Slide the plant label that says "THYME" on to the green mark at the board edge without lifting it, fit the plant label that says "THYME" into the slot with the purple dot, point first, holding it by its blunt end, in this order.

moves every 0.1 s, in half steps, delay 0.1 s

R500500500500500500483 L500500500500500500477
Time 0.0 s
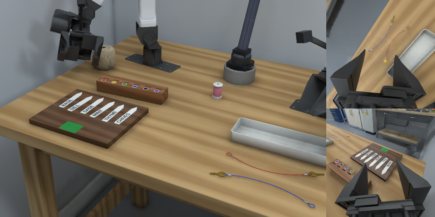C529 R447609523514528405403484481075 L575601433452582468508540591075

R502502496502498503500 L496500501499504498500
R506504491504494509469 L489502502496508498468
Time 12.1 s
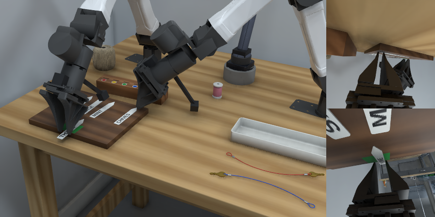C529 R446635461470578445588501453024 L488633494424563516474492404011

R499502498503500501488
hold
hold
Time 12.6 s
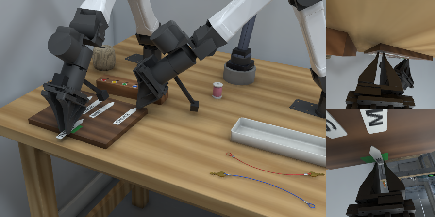C529 R446635461470579446588501453015 L488633494424563516474492404011

R500484500 L530530501500500483500
R506466505497498499500 L525510497501500487500
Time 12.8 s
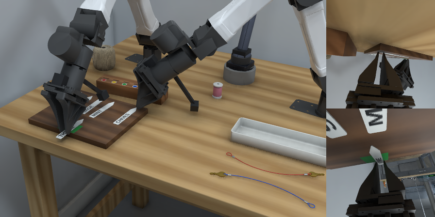C529 R446635461470579446588501453015 L488633494424563516474493404011

R511446517493494500500 L516484499502500492500
R530438533484488499500 L503456501501500497512
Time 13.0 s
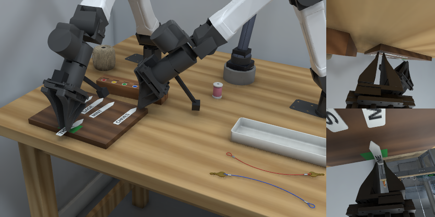C529 R446633462470578446588501453015 L488633494425564516474493404011

R549442551476482497500 L489434495502498503500
R561450567471478496500 L482428495511498505500
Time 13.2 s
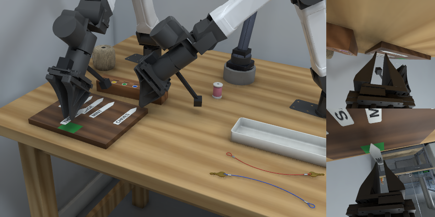C529 R449626465473574439590497458015 L489630494427566516473494404022

R562456574471476496500 L481440494522496500500
R561460579471476496500 L484456491530494494500
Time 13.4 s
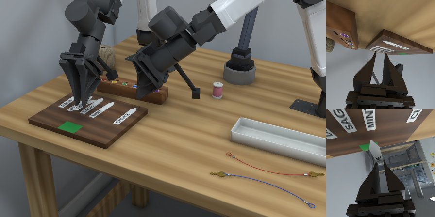C529 R455620472479567429594492465015 L488623493426565519474498403023

R564460582471474496500 L486468490536492490500
R564460580472474495500 L488478489540494487500
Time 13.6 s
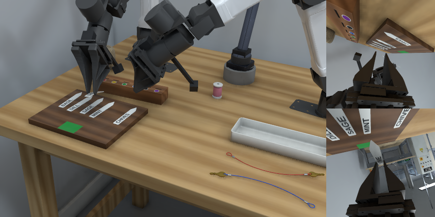C529 R460617477484562423595489472015 L486620493427564522476506403023

R561462575473476496500 L489482491539494486500
R550472563479480497500 L490482490539494486500
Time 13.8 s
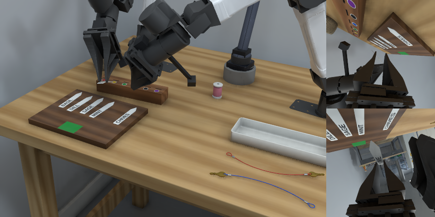C529 R468612487495551414598484484015 L485616491429563531479523405023

R535484544486488497500 L489480491539494486500
R519494524493494497500 L488478489539494486500
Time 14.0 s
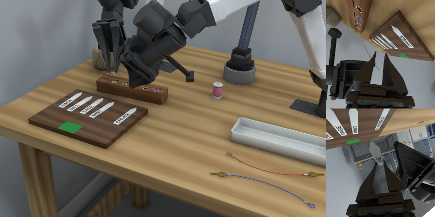C529 R472609493500545411598483492015 L484614491431562538482537409023

L488476489537494487500
L489476488540494487500
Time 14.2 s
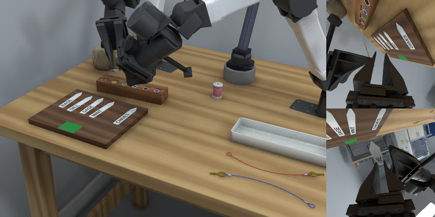C529 R474608494502543410598482493015 L482612490433560545486549414023

L489478488540492487500
L488480489539492486500
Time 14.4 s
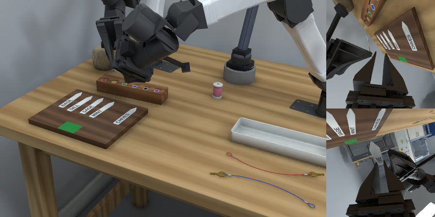C529 R474608494502543410598482493015 L481609489435556551490560421023

L488478489539494486500
L488478489539494486500
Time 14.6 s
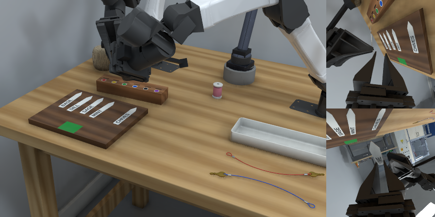C529 R474608494502543410598482493015 L480607488436552556495570429023

L489478488539494486500
L490482490534496489500
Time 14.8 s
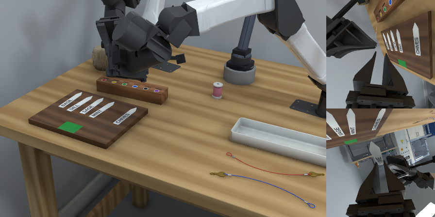C529 R474608494502543410598482493015 L479605487437549560499577436023

L493484493526496492500
L495492496517498493500
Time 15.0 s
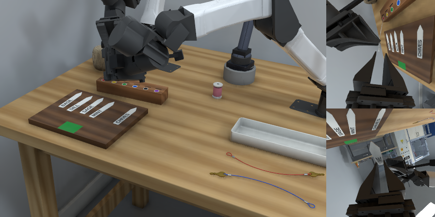C529 R474608494502543410598482493015 L478603486438543566504585448023

hold
hold
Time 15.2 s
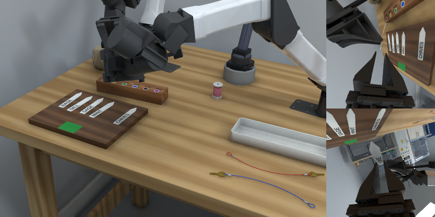C529 R474608494502543410598482493015 L477602486438541567506588452023

L501502497
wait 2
L496506505504500502500
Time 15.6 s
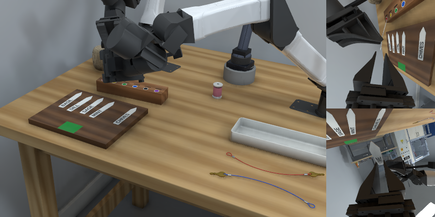C529 R474608494502543410598482493015 L477602486438541567506588452023

L492510513507500503494
L489514515506500501500
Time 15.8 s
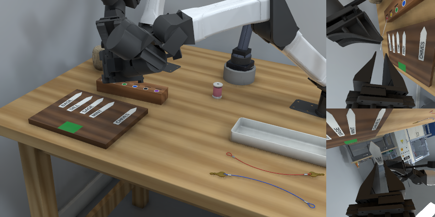C529 R474608494502543410598482493015 L477602486438539568505588453023

L484512523504502502500
L485508525
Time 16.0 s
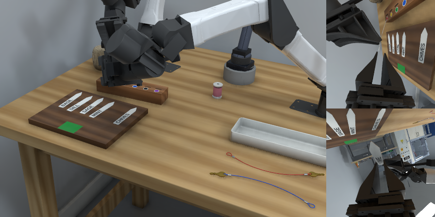C529 R474608494502543410598482493015 L476604488438538568505589455017

L489508520
L492510510
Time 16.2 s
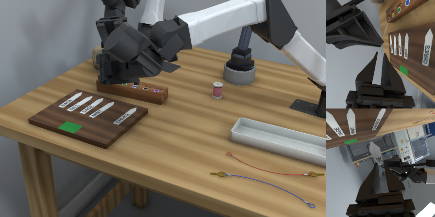C529 R474608494502543410598482493015 L474604490438537569503589455017

hold
L498508501501498497484
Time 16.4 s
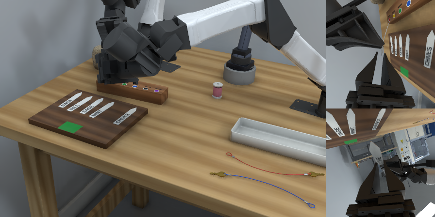C529 R474609494502543410598482493015 L474604491438537569503589455017

hold
hold
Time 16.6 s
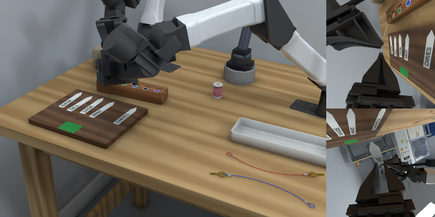C529 R474609494502544410598482493015 L473605491438537569504590456000

hold
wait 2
R499498503500500500517
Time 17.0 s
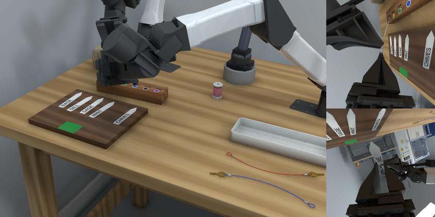C529 R474609494502544410598482493015 L474605491438537569504590456000

hold
hold
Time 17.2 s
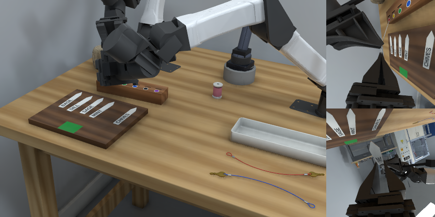C529 R474609494502544410598482493026 L474605491438537569504590456000

R500500500
R499492503500500500518
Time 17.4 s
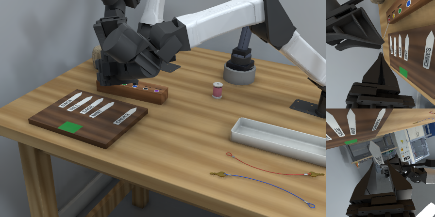C529 R474609495502544410598482493032 L474605491438537569504590456000

R496480508
R487468513501502502500 L503502505494502502500
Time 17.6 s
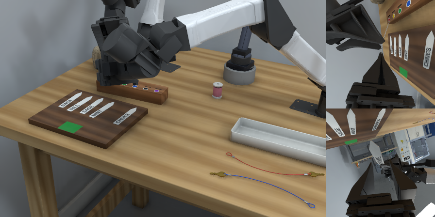C529 R474608495502544410598482493050 L474605491438537569504590456000

R475462520507506503500 L511500509486506505500
R458468524515514504500 L519494516478508507500
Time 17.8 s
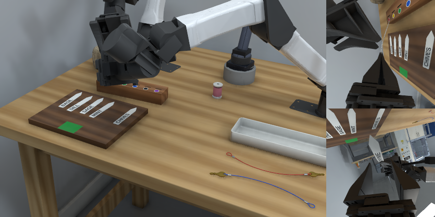C529 R473606496501544410598482493050 L474605491438537569504589455000

R444480524522520507500 L526488524471510510500
R433492526526524509500 L531484527465512512500
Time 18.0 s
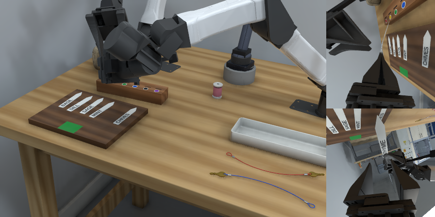C529 R469603498497549413598484488050 L475605492439541568501586449000

R430498526527524508500 L532482526463514513500
R433498526527524508500 L532484526463514513500
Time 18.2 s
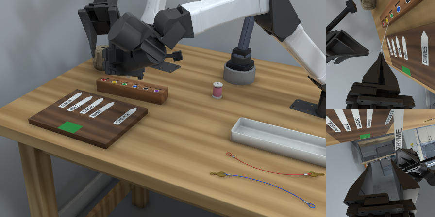C529 R463602501489556418597488479050 L478604495440546565495579439000

R436498524526524506500 L534486528465514512500
R450498519521518505500 L535488530465512512500
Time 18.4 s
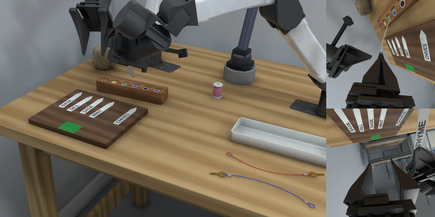C529 R458602503483561423596492472050 L480603497440550563490573432000

R468498510512512504500 L532488529464512510500
R486500505 L534486528464514510500
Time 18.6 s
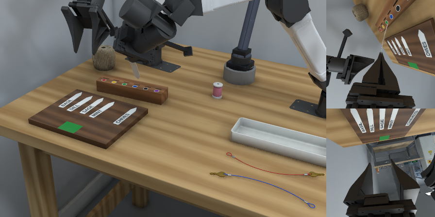C529 R452601505475567430593496464050 L484602499441555559483564425000

L532486526463514513500
L535490527463514513500
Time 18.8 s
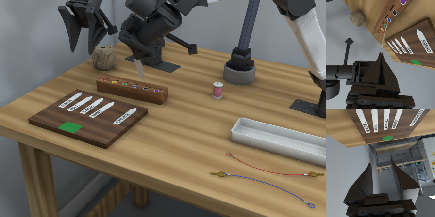C529 R450602506472569433592499461050 L487601503441561554476551417000

L532496526465512512500
L531500527465512512500
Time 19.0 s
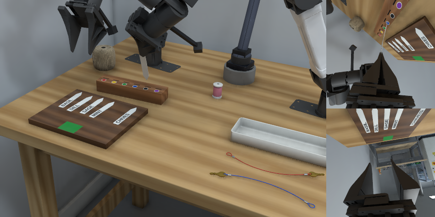C529 R450601506473569433592499461050 L491600505441564549470539413000

L530504526465512512500
L531506525465514512500
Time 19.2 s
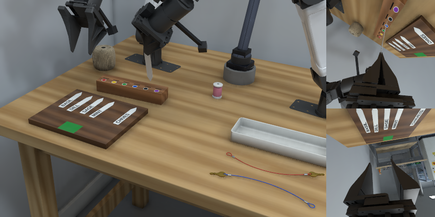C529 R450601506473569433592499461050 L494600508440568543465527410000

L530506523465514512500
L526506521469512511500
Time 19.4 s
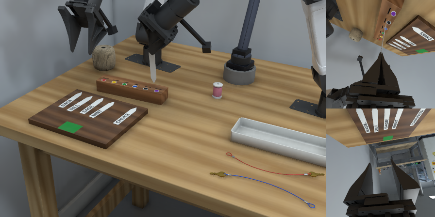C529 R450601506473569433592499461050 L497601511440570538460514409000

L520502518475508510500
L514500510485506506500
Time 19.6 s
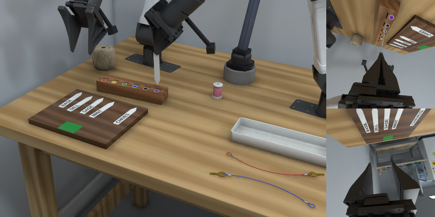C529 R450601506473569433592499461050 L499601512439572534457505410000

L508498504
hold
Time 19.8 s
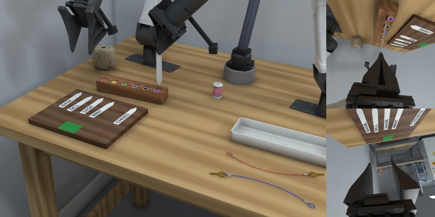C529 R450601506473569433592499461050 L501602514438572529454497411000

L501498502499500503500
hold
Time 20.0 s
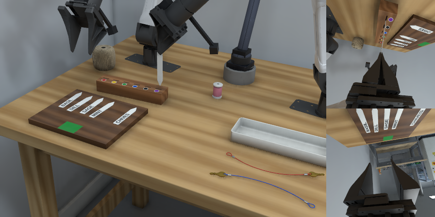C529 R450601506473569433592499461050 L501602514438573529454496411000

hold
L498500501
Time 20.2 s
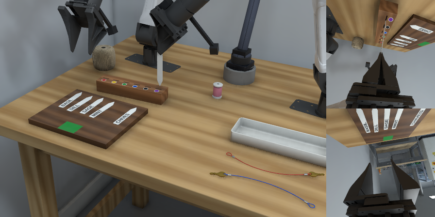C529 R450601506473569433592499461050 L501602514437572529454496411000

L497504499501500504500
L497506499
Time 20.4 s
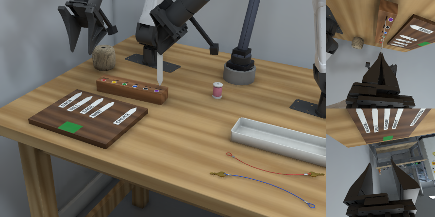C529 R450601506473569433592499461050 L501602514437572529454496411000

L499508503502502503500
L498502501502502503500
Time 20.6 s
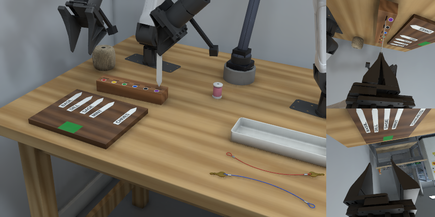C529 R450601506473569433592499461050 L501603514436571529454495411000

hold
hold
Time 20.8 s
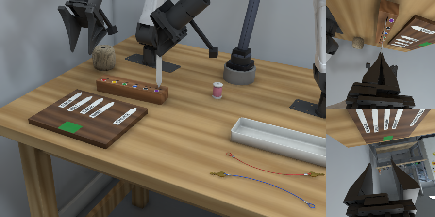C529 R450601506473569433592499461050 L501604514436571530453496412000

hold
L499496496
L497498492
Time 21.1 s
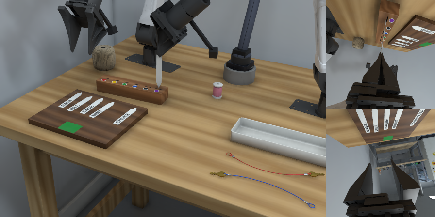C529 R450601506473569433592499461050 L501604514436571531453496412000

L498496494
hold
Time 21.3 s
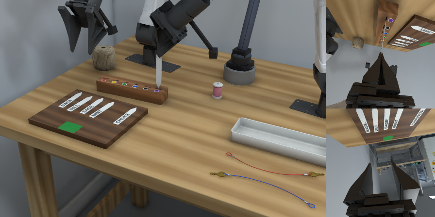C529 R450601506473569433592499461050 L500604513436570530453496412000

L500498500
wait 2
L500502500
L500506500
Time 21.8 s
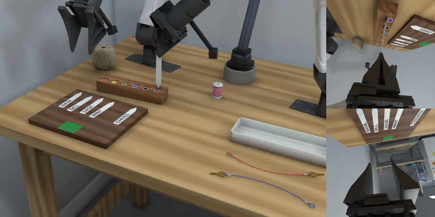C529 R450601506473569433592499461050 L500604513436570530453496412000

L501508497
L499506498
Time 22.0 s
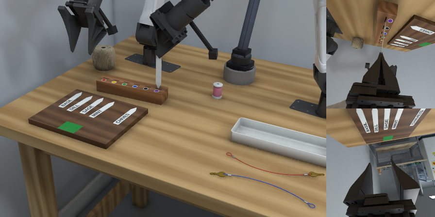C529 R450601506473569433592499461050 L501605513436570530453496412000

hold
hold
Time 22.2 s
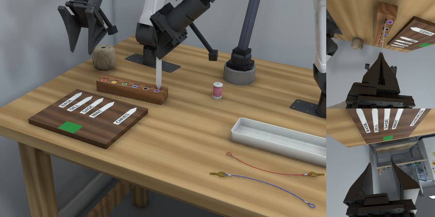C529 R450601506473569433592499461050 L501606513436570530453496412000

hold
L500504500
L500510500
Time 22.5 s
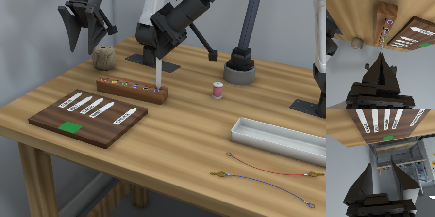C529 R450601506473569433592499461050 L500605513436570530453496412000

L501516497
L500520500
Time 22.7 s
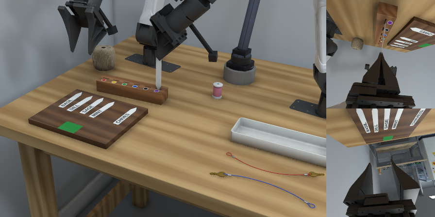C529 R450601506473569433592499461050 L501606513436570530453496412000

L500524500
L499524498
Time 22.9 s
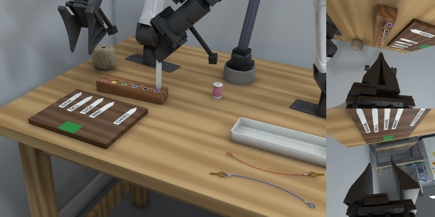C529 R450601506473569433592499461050 L501608513436570530453496412000

L500522500
L499518498
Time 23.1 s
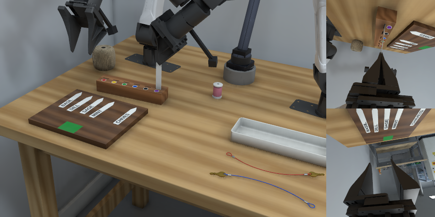C529 R450601506473569433592499461050 L501610513435570530453495412000

hold
hold
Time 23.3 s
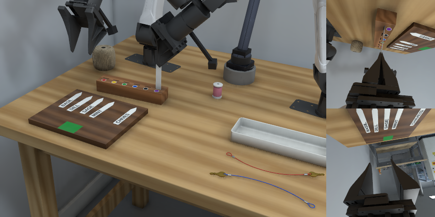C529 R450601506473569433592499461050 L500611513435570530453495412000

hold
L502510499
L502512499
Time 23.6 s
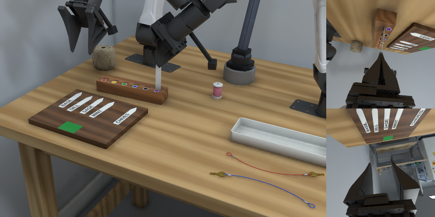C529 R450601506473569433592499461050 L500611513435570530454495412000

L503514501
hold
